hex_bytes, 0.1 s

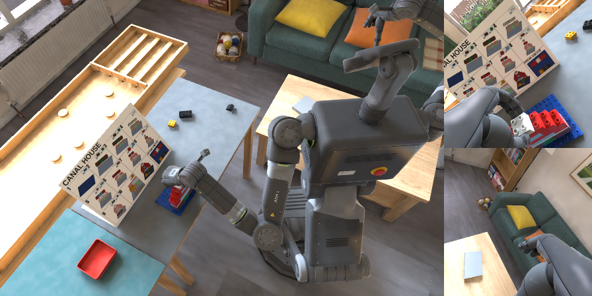R 547 785 991, 0 100 0, -5 0 100, 96, tips 15 -12 123, 21 106 124, 4 106 125, -13 107 122, -28 104 102. L -211 1060 505, 0 100 0, 87 0 -50, 30, tips 15 -25 124, 24 -69 125, 6 -70 125, -10 -43 56, -22 -42 51. Base. Camera 1207, -3 85 53, 100 4 0

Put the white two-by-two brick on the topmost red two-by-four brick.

8008008008008008000008008008008008008008008008008008008008008008008757AF7A67FC8017E49B97FF8368008017CA8017FF7BE80080180F80D800800800800800800
